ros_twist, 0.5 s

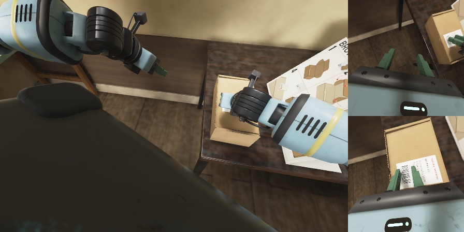R 606 67 117, 62 26 -74, 40 -92 2, 28. L 482 325 232, 60 -7 -80, -13 -99 -1, 60. Base. Head 35 57. Camera 183 40 562, 45 31 -84, 58 -82 0

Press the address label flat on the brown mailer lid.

right_twist: {linear: {x: 0.030, y: -0.072, z: -0.020}, angular: {x: 0.00, y: 0.00, z: 0.00}}
right_gripper: {position: 0.028}
left_twist: {linear: {x: 0.000, y: 0.000, z: 0.000}, angular: {x: 0.00, y: 0.00, z: 0.00}}
left_gripper: {position: 0.060}
cmd_vel: {linear: {x: 0.000, y: 0.000}, angular: {z: 0.000}}
head: {pan: 0.00, tilt: 0.00}
